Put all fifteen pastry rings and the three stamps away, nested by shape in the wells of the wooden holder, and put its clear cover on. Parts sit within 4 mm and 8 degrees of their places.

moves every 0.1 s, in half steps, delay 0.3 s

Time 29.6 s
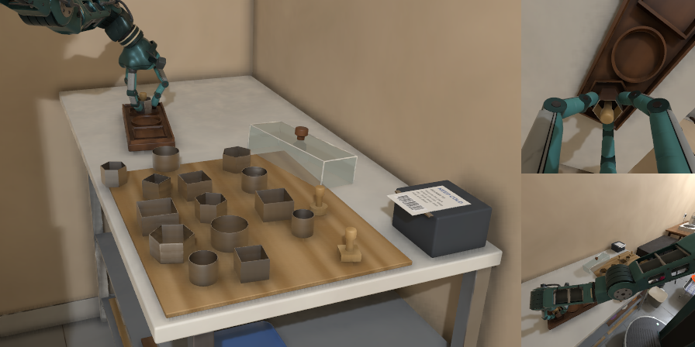C524 R427622635503600506404504474035t500474652i522513652m478513653e397551564

R503452498t500495500i505503500m494503500
R509440482500498500500t500492500i507504500m492505500
R519442460500496500500i507504500
R526454439500494500500
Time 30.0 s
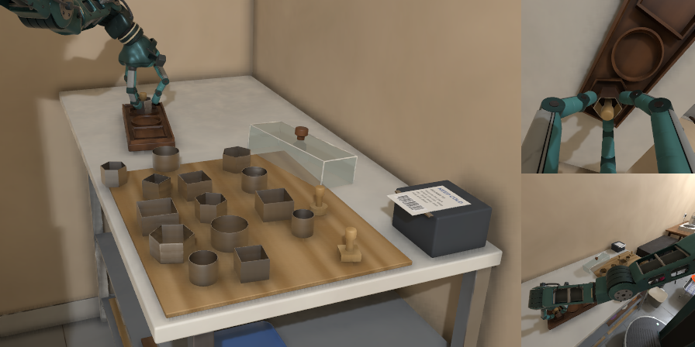C524 R427619635503600506404504474040t500471652i524514652m476514653e397552563

R532472417500492500500
R539490398498492501500
R536498390498492501500
R532500388497490499500
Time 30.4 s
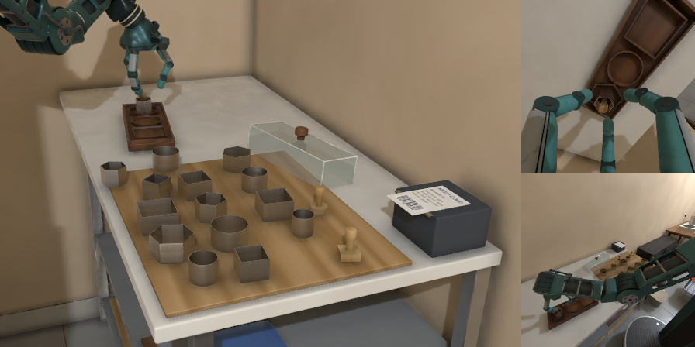C524 R431608626503600506404504471056t500464652i531518652m469518653e398563555

R526502387499490498500
R522502385500492500500
R518502385498492501500
R511502386497490499500
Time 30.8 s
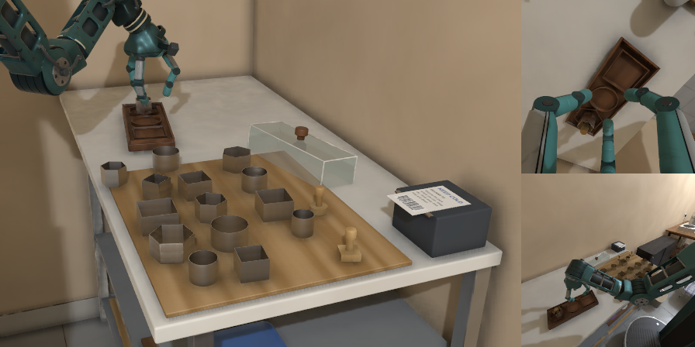C524 R438608603502600506407504465057t500463652i532518652m468518653e400577539

R504502386497490499500
R498502385498490501500
R492500386498490501500
R486500388500492500500
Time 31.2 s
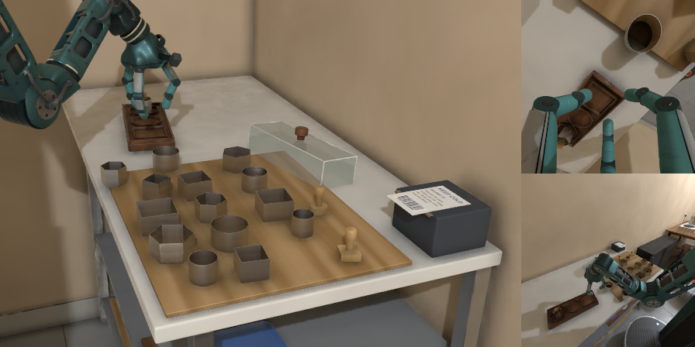C524 R441608580502600507409505459057t500463652i532518652m468518653e399587522

R480502390500492500500
R474508392498490501500
R471520401498490501500
R473532419498492501500
